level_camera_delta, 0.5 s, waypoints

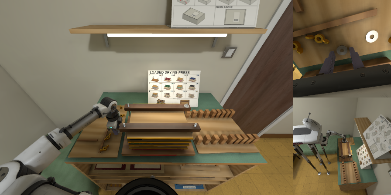R -191 579 383, 0 100 -1, 2 1 100, 39. Base. Head 0 39. Camera 613, 0 63 78, 100 0 0

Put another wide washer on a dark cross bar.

R500513500501500500493
